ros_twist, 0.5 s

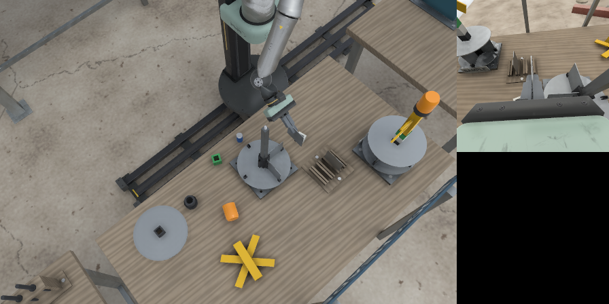R 573 -303 885, 83 -2 -56, -2 -100 0, 1. Base. Camera 959 -832 2178, -34 21 -92, 64 76 -7

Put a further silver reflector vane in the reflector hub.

twist: {linear: {x: -0.155, y: -0.039, z: 0.012}, angular: {x: 0.00, y: 0.00, z: -0.03}}
gripper: {position: 0.000}
cmd_vel: {linear: {x: 0.000, y: 0.000}, angular: {z: 0.000}}
